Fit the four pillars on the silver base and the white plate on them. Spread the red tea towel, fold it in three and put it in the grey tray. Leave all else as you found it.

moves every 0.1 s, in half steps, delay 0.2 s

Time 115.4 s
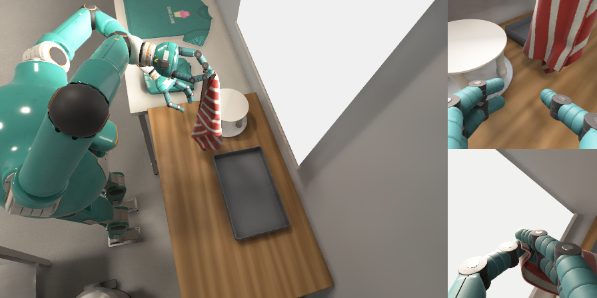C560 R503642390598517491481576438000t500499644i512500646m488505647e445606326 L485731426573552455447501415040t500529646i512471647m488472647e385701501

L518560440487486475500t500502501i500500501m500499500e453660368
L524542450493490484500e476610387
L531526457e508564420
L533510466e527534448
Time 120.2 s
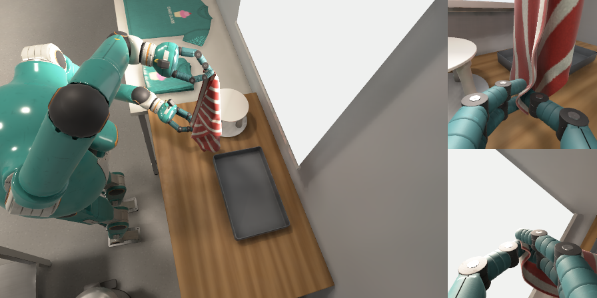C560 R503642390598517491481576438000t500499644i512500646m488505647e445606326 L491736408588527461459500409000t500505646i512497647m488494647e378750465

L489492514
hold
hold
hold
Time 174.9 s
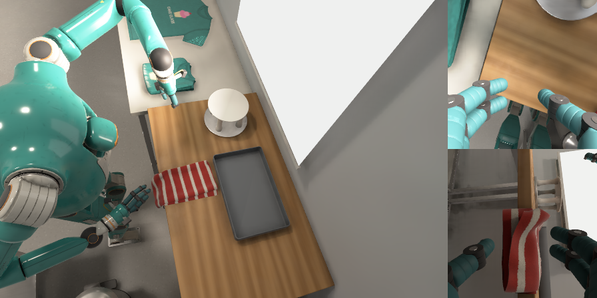C560 R448768344567512573510401507063t500459645i512540646m488539647e351733265 L470721425506599510554505416034t500527645i512475647m488475647e427661483

hold
hold
R511502504t500498500i500502500m500503500
R523506507t500494500i500506500m500507500
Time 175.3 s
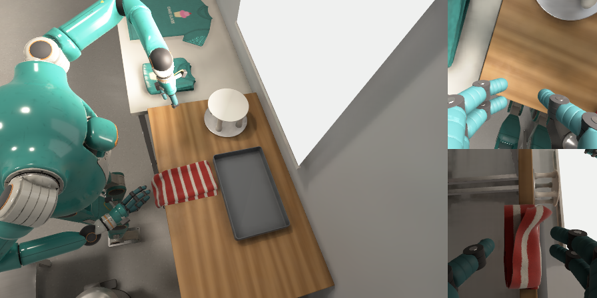C560 R448770344571509569507400506063t500459645i512540646m488539647e344734276 L470721425506599510554505416034t500527645i512475647m488475647e427661483

R527508508
R529506508
R531502510
R533500509e537520487
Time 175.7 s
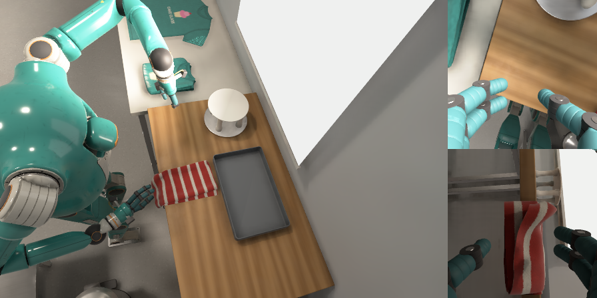C560 R453771345571509569507400506074t500454646i512545647m488545647e348737276 L470721425506599510554505416034t500527645i512475647m488475647e427661483

R535500509e542520484
R537500510e544520484
R535500509e539518488
R529498508t500504500i500496500m500496500e535514489
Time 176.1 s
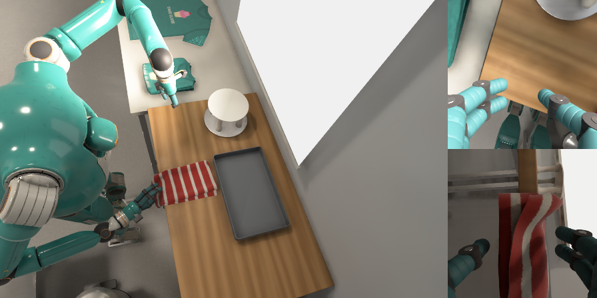C560 R460771347571509569507400506075t500453645i512545646m488546647e356742273 L470721425506599510554505416034t500527645i512475647m488475647e427661483

Rt500505500i500495500e518506493
R500496500t500505500i500495500m500496500
R493496496t500505500i500495500m500495500
R491496496t500505500i500495500m500495500
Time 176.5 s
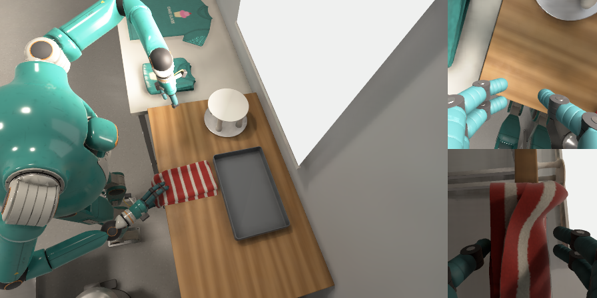C560 R465771349571509569507400506069t500457645i512542646m488543647e363745271 L470720425507599510554505416034t500527645i512475647m488475647e427661483

R490496498t500505500i500495500m500495500
R492496498t500505500i500495500m500495500
R492494498t500505500i500495500m500495500
R492494498t500505500i500495500m500495500
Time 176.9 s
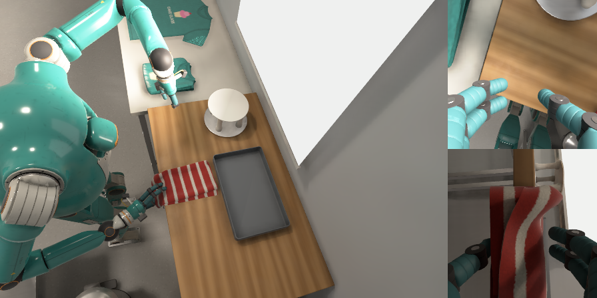C560 R463770348571509569507400506058t500462646i512537647m488538647e361743271 L470721425506599510554505416034t500527645i512475647m488475647e427661483

R492496498t500505500i500495500m500495500
R492496498t500505500i500495500m500495500
Rt500505500i500495500m500494500
R498496500t500505500i500495500m500494500
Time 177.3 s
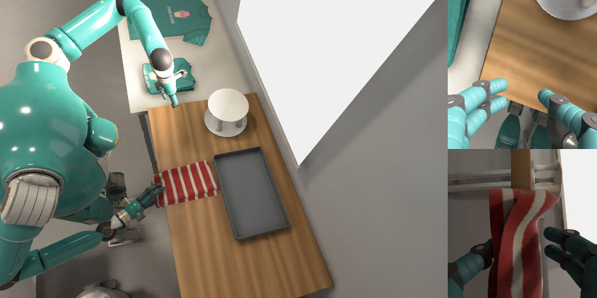C560 R461769348571509569507400506045t500469646i512531647m488532647e359742271 L470721425506599510554505416034t500527645i512475647m488475647e427661483

R500496500t500505500i500495500m500494500
R500496500t500505500i500495500m500494500
R500494500t500505500i500495500m500494500
R500494500t500505500i500495500m500494500
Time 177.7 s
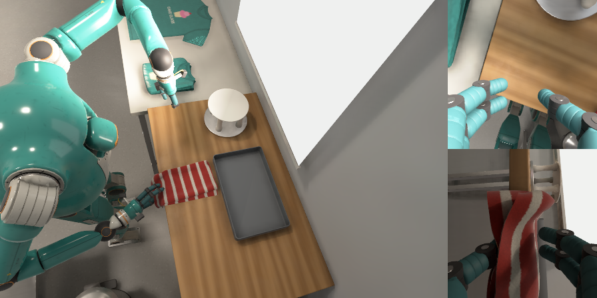C560 R461768348571509569507400506035t500474646i512526647m488526647e358742270 L470721425506599510554505416034t500527645i512475647m488475647e427661483

R500496500t500505500i500495500m500494500
R500496500t500505500i500495500m500494500
R502496500t500505500i500495500m500494500
R502496500t500503500i500495500m500494500
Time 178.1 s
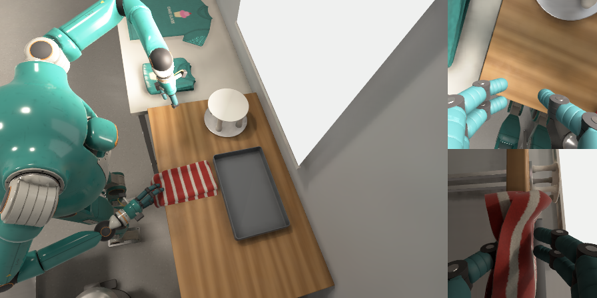C560 R461767347571509569507400506023t500479646i512520647m488519647e359741269 L470721425506599510554505416034t500527645i512475647m488475647e427661483

R502494500t500501500i500495500m500494500
R502492500t500501499i500495500m500494499
R502492500i500495500m500493499
R502494500i500495500m500493499
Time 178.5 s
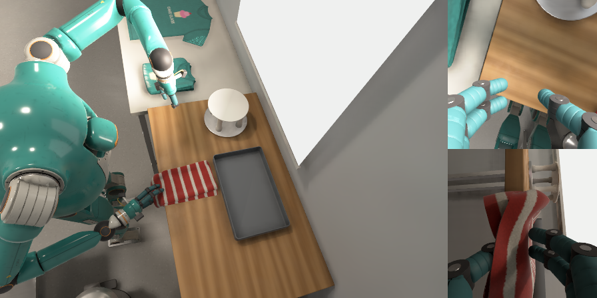C560 R461766347571510569507400506018t500478647i512515647m488513647e359741268 L470720425506599510554505416034t500527645i512475647m488475647e427661483

R502494500t500504499i500495500
R502494500t500504499i500495500m500494500
Rt500504499i500495500m500493500
Ri500495500m500493499
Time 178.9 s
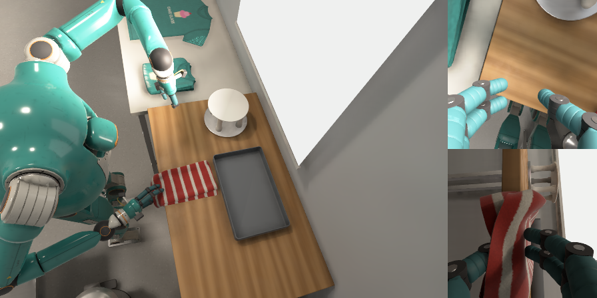C560 R461765347571510569507400506017t500474647i512508647m488508647e360740267 L470720425506599510554505416034t500527645i512475647m488475647e427661483

Ri500494500m500492499
R502496500t500505498i500494499m500496498
R500482502t500516495i500492496m500488495
R500464502t500528489i500485491m500480489
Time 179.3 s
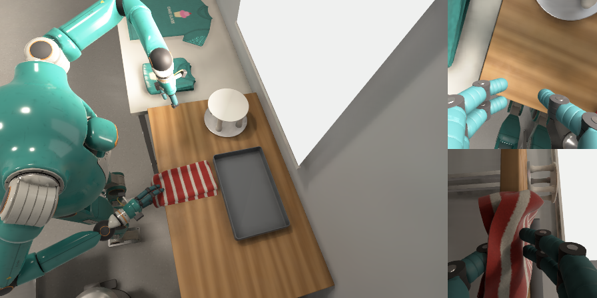C560 R461765347571509569507400506015t500473647i512504647m488506649e360740267 L470720425506599510554505416034t500527645i512475647m488475647e427661483

R498448502t500539483i500481488m500476486
R496434501t500543482i500486491m500482489
R494428501t500548481i500493496m500490494
R496500499500500500500t500553480i500499500m500498499
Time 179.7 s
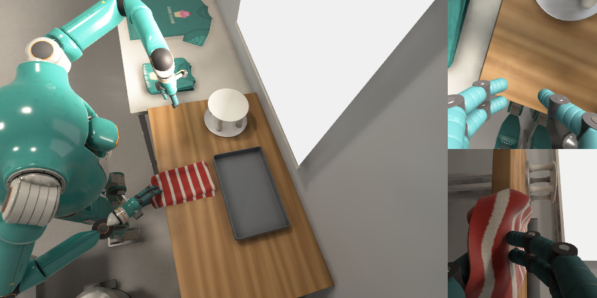C560 R462760347572512569509401508011t500457649i512485636m488485637e366737258 L470721425506599510554505416034t500527645i512475647m488475647e427661484

Ri500501501
hold
Rt500544481
hold
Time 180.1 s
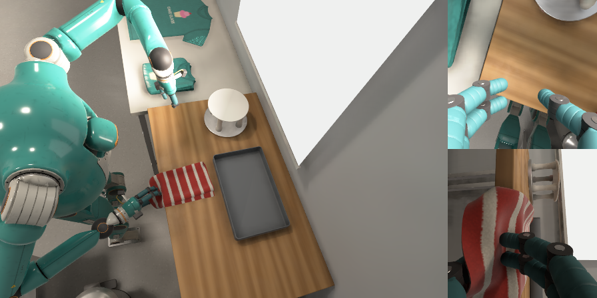C560 R461763347572514568510401509001t500466648i512485636m488483636e366738259 L470720425507599510554505416034t500527645i512475647m488475647e427661483

R498482500
R498484502
R498486502
R498486502
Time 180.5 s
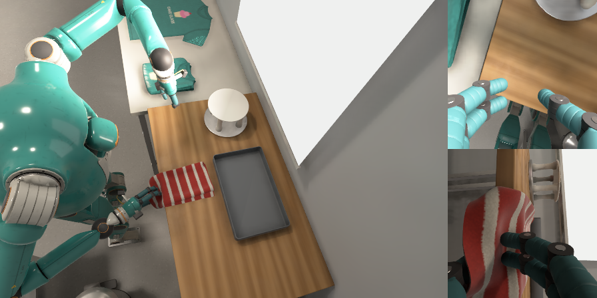C560 R461763347572514568511401509001t500466648i512485637m488484636e366738258 L470720425506599510554505416034t500527645i512475647m488475647e427661483

R498488502
R498490502
R498492502t500542482
R500492502
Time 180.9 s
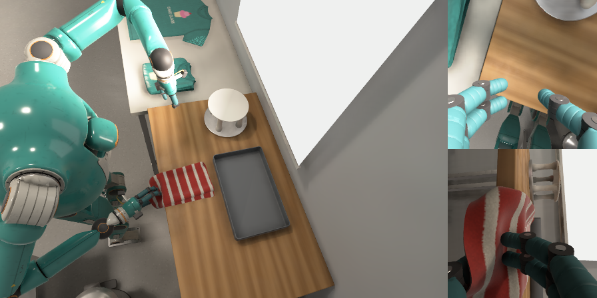C560 R461763347572513568510401509001t500468648i512486637m488485637e365738260 L470720425506599510554505416034t500527645i512475647m488475647e427661483

R500494502
hold
hold
hold
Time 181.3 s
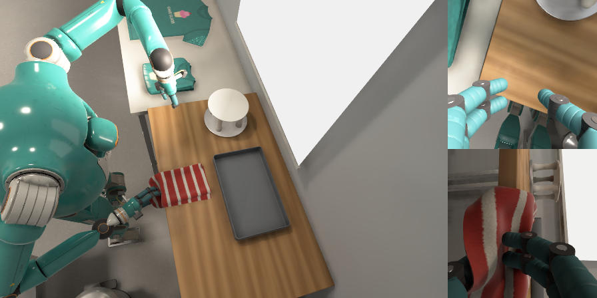C560 R461764347572513568510401509000t500469647i512487637m488485636e364738260 L470721425506599510554505416034t500527645i512475647m488475647e427661483

hold
R492494498
R484496497
R476494495
R477498491t500534484i500497499m500497500
R487488495t500527489i500500502m500500502
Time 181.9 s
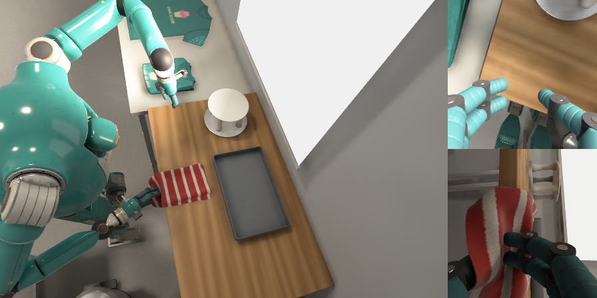C560 R460763347572512569509401508000t500473647i512489638m488487637e361738263 L470721425506599510554505416034t500527645i512475647m488475647e427661483

R494474499500500500500t500521492i500504503m500504504
R500464500502500498500t500519493i500504504
R506460501503498496500i500501501
R510460502503498495500m500496499
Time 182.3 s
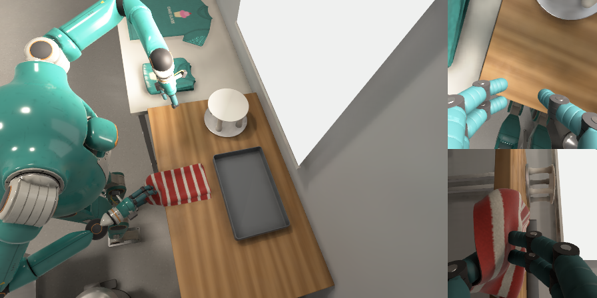C560 R457760346572512569509401508000t500476647i512493641m488492641e358735261 L470721425506599510554505416034t500527645i512475647m488475647e427662483

R512464502505498495500i500496498
R510478502503500496500t500513495
R504492501
hold
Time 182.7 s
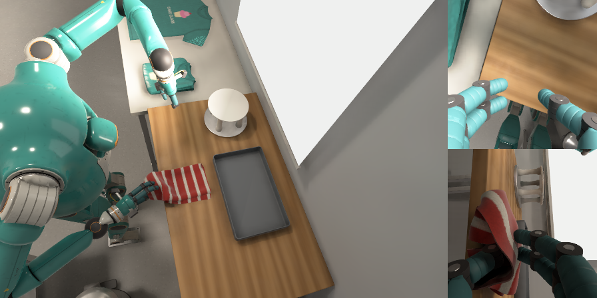C560 R458751347571508570506400505000t500481645i512498644m488498645e364734255 L470721425506599510554505416034t500527645i512475647m488475647e427662483

Ri500495498
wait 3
Rm500493496
R498498502
R498498502500498500500
R500498502
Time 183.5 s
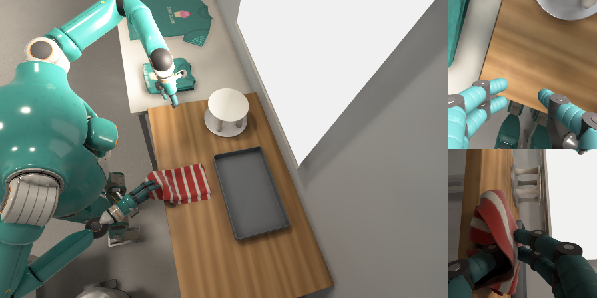C560 R459750347572508569505400505000t500482645i512498644m488498645e365734255 L470721425506599510554505416034t500527645i512475647m488475647e427661483

R500498502500498500500
R497496504
R497496504500498500500e507498493
R497498504e519496488
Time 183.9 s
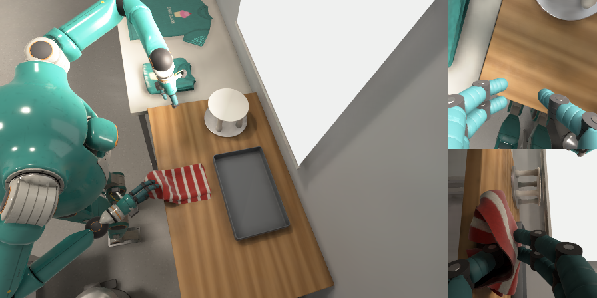C560 R459750347571508570505400505000t500482645i512498644m488498645e366734254 L470721425506599510554505416034t500527645i512475647m488475647e427661483

R497500505500496500500e528492475
R497496505e534490474
R497494505502496498500e507498495
R497496505e466514528
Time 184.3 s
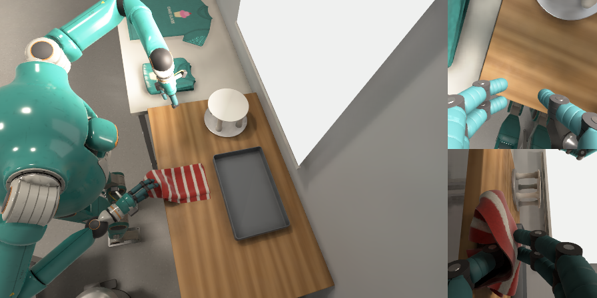C560 R458750348569508572505400506000t500482645i512498644m488498645e369733251 L470721425506599510554505416034t500527645i512475647m488475647e427662484

R498502502e438518553 Le500500500
R498502502498498500500e468510526
R494510501e511498488
R495502503498496502500e526494473
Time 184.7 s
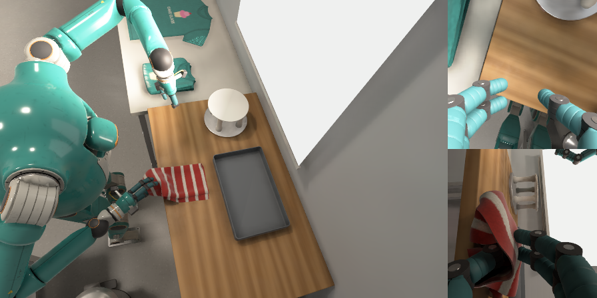C560 R457749349568506573504400504000t500482645i512498644m488498645e365734255 L470720425507599510554505416034t500527645i512475647m488475647e427661483

R495504503500496502500e520494482
R497500505e514498491
R495506503500498500500e509496496
R498504502e505500497 Le502504502
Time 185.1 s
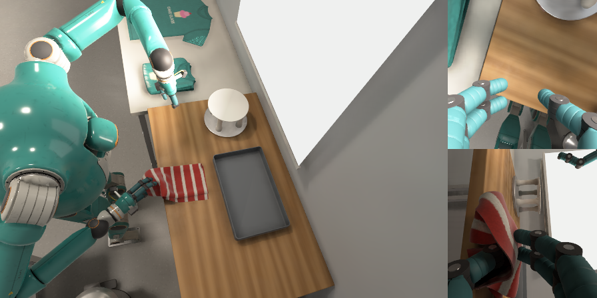C560 R456750350566507575505400506000t500482645i512498644m488498645e368733252 L470720425507599510554505416034t500527645i512475647m488475647e427661483

R500504500e504500499 Le500502500
R500502500e526492483
R500506498e508496491
R502504498500500500500e488504510
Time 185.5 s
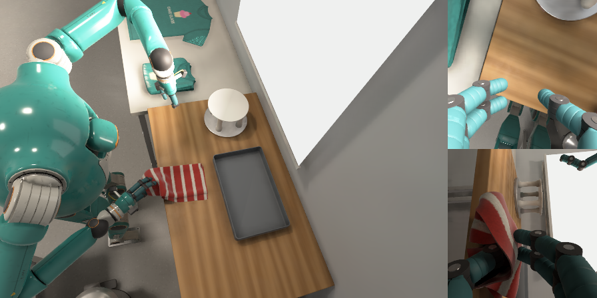C560 R456751350566508575505400506000t500482645i512498644m488498645e369733251 L470720425507599510554505416034t500527645i512475647m488475647e428662484

R503510496e485506515
R502502498500502500500e483504511
R505500497500502500500e488504510
R505500495500502500500e488504508
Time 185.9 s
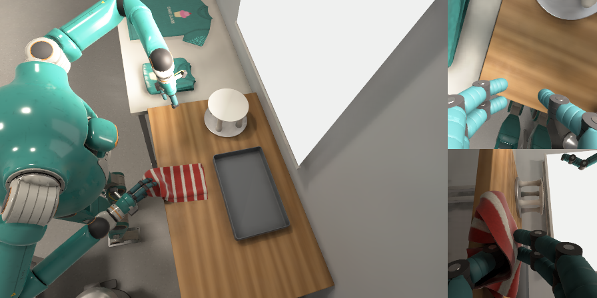C560 R456752350566508575505400506000t500482645i512498644m488498645e369733251 L470721425506599510554505416034t500527645i512475647m488475647e428662484

R505502495500504502500e491502506
R507496495500504500500
R505494495500504500500
R503502495500504502500
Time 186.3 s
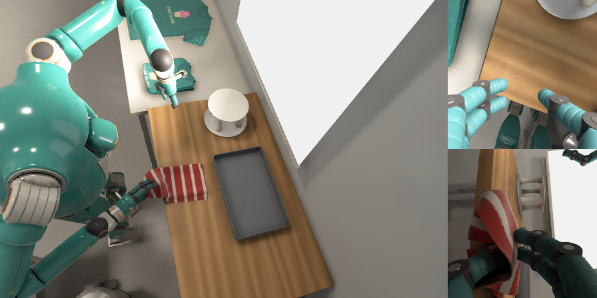C560 R457753349567508573506400506000t500482645i512498644m488498645e367734253 L470721425506599510554505416034t500527645i512475647m488475647e428662484

R505496497
R507494497500502500500
R507494497500504500500e497502504
R505492497e505498497
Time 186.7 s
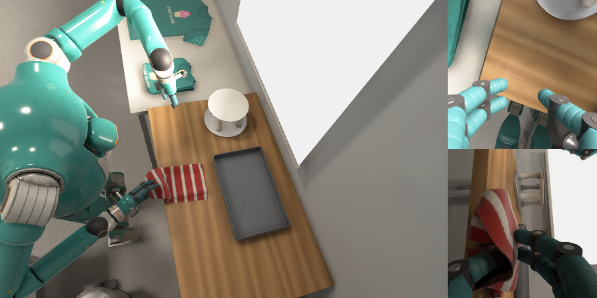C560 R458752348569508572506400506000t500482645i512498644m488498645e366734254 L470721425506599510554505416034t500527645i512475647m488475647e427662483

R503494496500502500500e512496492
R503492496500502500500e515494487
R503492496e511494488
R502492498500502500500e512496492
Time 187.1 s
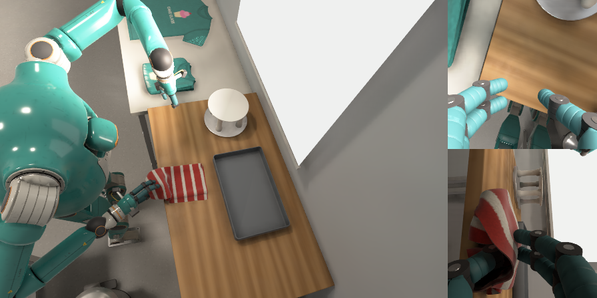C560 R459751347570509571506400506000t500482645i512498644m488498645e367734253 L470720425506599510554505416034t500527645i512475647m488475647e427662484

R502496500e512498492
R502498500e514498493
R502496498e512496492
Re507496493
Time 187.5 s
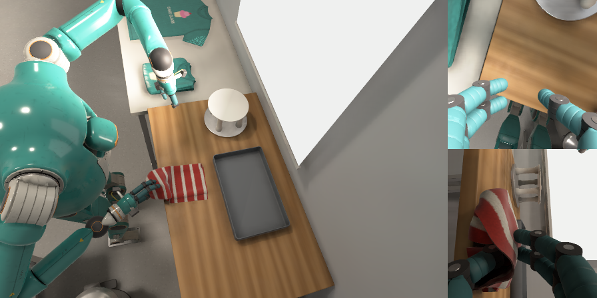C560 R460749347571509570507400506000t500482645i512498644m488498645e369733251 L470721425506599510554505416034t500527645i512475647m488475647e427661483

hold
R500500500
hold
hold
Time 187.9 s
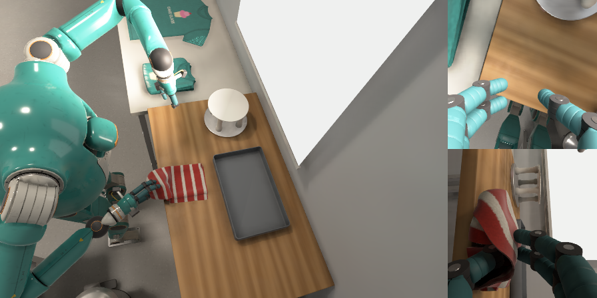C560 R460749347571509570507400506000t500482645i512498644m488498645e371732250 L470721425506599510554505416034t500527645i512475647m488475647e427661483

hold
R521486506502500500500e557500479
R547472512502498500500
R568462516504494503500
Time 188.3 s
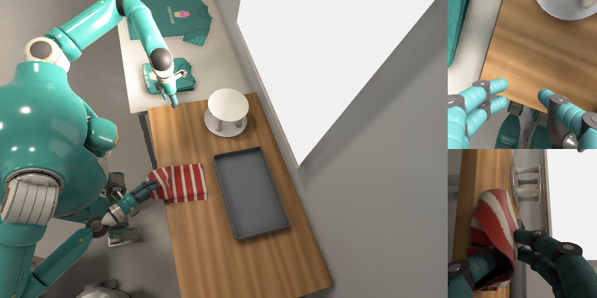C560 R461747347571509570507400506000t500482645i512498644m488498645e375732248 L470720425507599510554505416034t500527645i512475647m488475647e427661483

R578454518505494503500
R580450518504494503500
R580450520503494505500
R580448520502496509500
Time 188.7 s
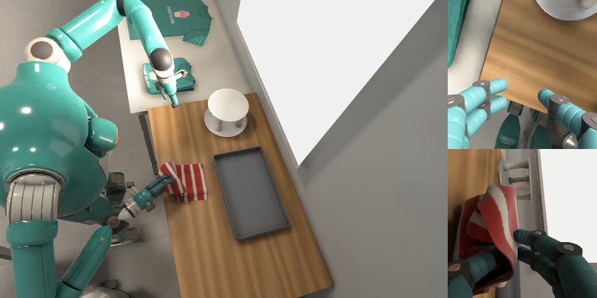C560 R476740350569508572508400503000t500482645i512498644m488498645e398730242 L470720425506599510554505416034t500527645i512475647m488475647e427661484

R582444521500500512500e633434500
R580440520496504520500e637408508
R576438519492508529500e630392514
R564434517489510533500t500515494i500493497m500490496
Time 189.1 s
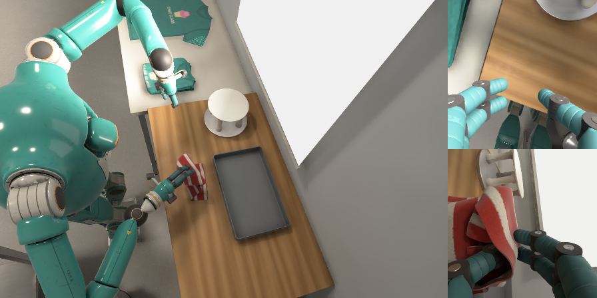C560 R496726355567514573518402503000t500482645i512498644m488498645e435715241 L470721425506599510554505416034t500527645i512475647m488475647e427662484

R552432517489512534500t500518492i500491495m500488494
R534430515489512534500t500521491i500489494m500486493
R520432512489510536500t500524489i500487493m500484491
R514432511489510536500t500526486i500485491m500483489
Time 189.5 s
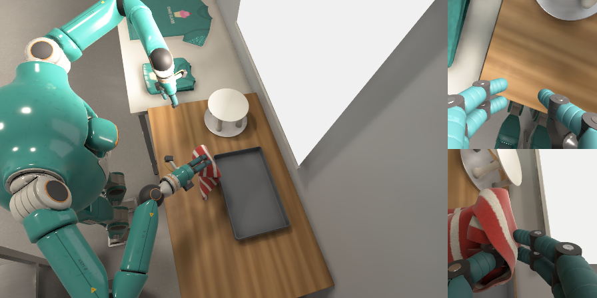C560 R507714358567533566539408507000t500482645i512497644m488497645e452697245 L470721425506599510554505416034t500527645i512475647m488475647e427662484

R516434511489512534500t500527486i500484491m500481489
R518448514494514531500t500525487i500485492m500483490
R521460519498518528500t500519491i500489495m500487493
R521472517501524525500t500513495i500494498m500492496
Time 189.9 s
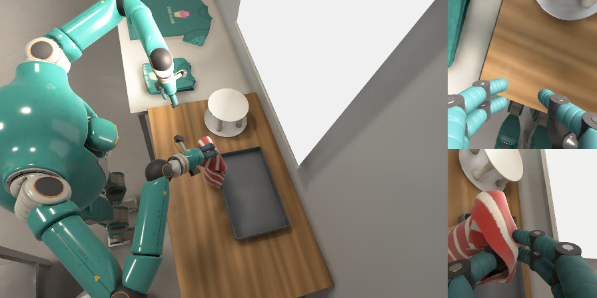C560 R511700360562555557561422509000t500483645i512497643m488497645e463680252 L470721425506599510554505416034t500527645i512475647m488475647e427662484

R521480517503528523500t500512496i500495498m500493497
R521486517506530522500t500512495e531486549
R521488517506532520500t500513495
R523486517504532519500i500494497
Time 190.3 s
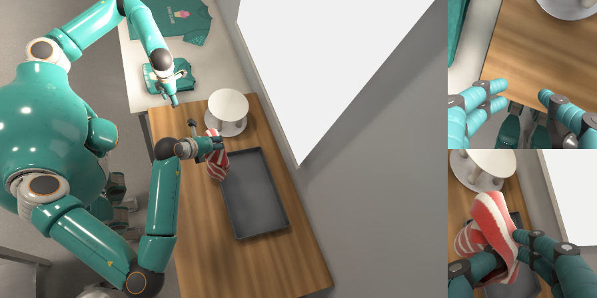C560 R516695363560565546576435495000t500483645i512497644m488497645e471676263 L470721425506599510554505416034t500527645i512475647m488475647e427662484

R523492517504530521500
R523490519506530520500
R523490519506530520500
R523492517506530520500
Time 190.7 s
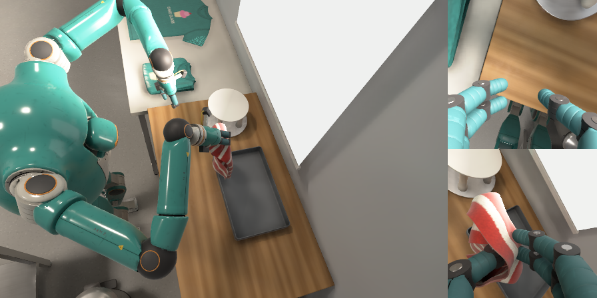C560 R522693367558574534581449471000t500483645i512497644m488497645e479673277 L470721425506599510554505416034t500527645i512475647m488475647e427662483

R523494517506530520500
R523496517509530518500
R523496517513530517500
R521500517517528516500
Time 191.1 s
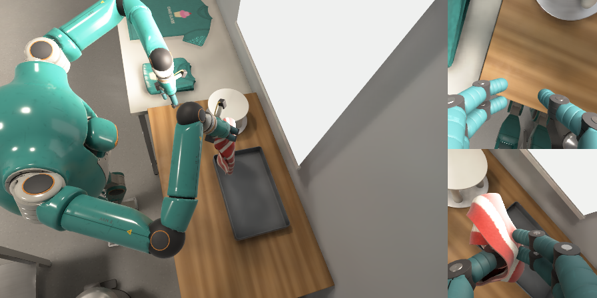C560 R526692370554580526579461453000t500483645i512497644m488497645e482671285 L470721425506599510554505416034t500527645i512475647m488475647e427661483

R522500515520526514500m500492496
R522502515522528515500
R522502515522528515500
R522504515522528513500
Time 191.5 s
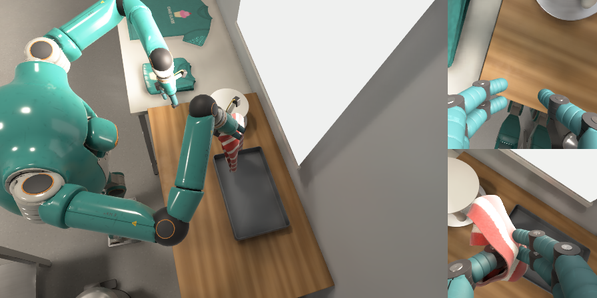C560 R531692373550583525571478433000t500483645i512497644m488497646e483672292 L470721425506599510554505416034t500527645i512475647m488475647e427661483

R522506515520526512500
R522506515520526514500
R520506514522526515500
R520508512522528515500e502506509
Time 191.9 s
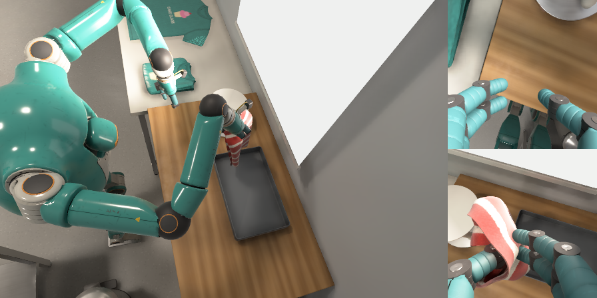C560 R535693377547584528556497417000t500483645i512497644m488497646e484674296 L470721425506599510554505416034t500527645i512475647m488475647e427661483

R518512510520528514500
R515510507520526512500
R512512502518522512500
R513524498511514506500
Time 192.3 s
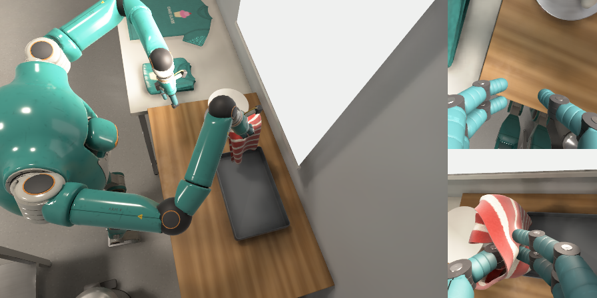C560 R539695379544584532537515408000t500483645i512497644m488497646e485676299 L470721425506599510554505416034t500527645i512475647m488475647e427662484

R515538497
R514546493
R509544486500500500500
R506544479
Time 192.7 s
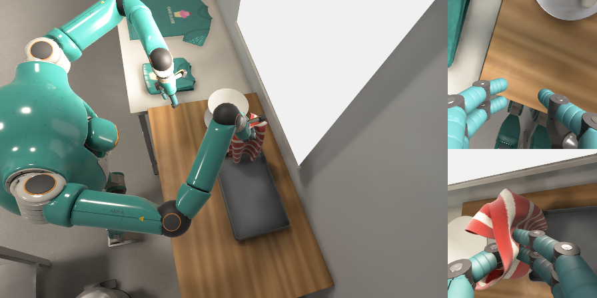C560 R543702379543583534528523407000t500483645i512497644m488497646e485682298 L470721425506599510554505416034t500527645i512475647m488475647e427662484

R508544473502500500500
R510546463506500501500
R513548456508500502500
R513548454507500504500
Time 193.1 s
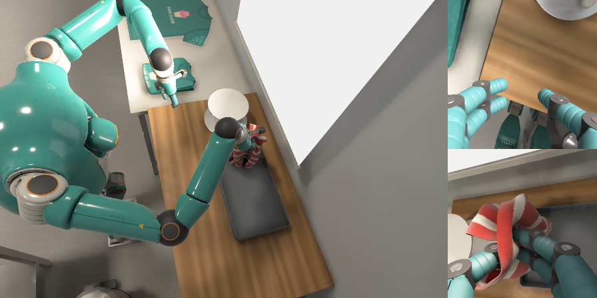C560 R544711374543583535528524407000t500483645i512497644m488497645e484687294 L470721425506599510554505416034t500527645i512475647m488475647e427662484

R513546454507500504500
R514546452508500502500e481522453
R514546452508500502500
R512544451508500502500
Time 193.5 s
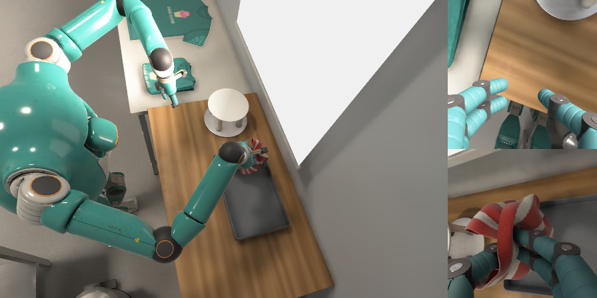C560 R547721364541582540528530409000t500483645i512497644m488497645e480694285 L470721425506599510554505416034t500527645i512475647m488475647e427662484

R514546452508500502500
R513544454508500502500
R513542454510500502500
R513540456512500502500
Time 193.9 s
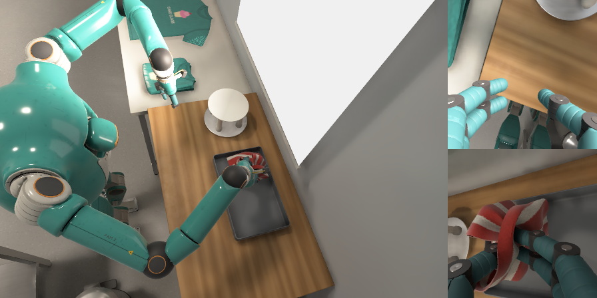C560 R550733352540580545527536411000t500483645i512497644m488497645e474700274 L470721425506599510554505416034t500527645i512475647m488475647e427662484

R511540457512500502500
R511540457512500502500
R513540458512500502500
R513540458513500505500
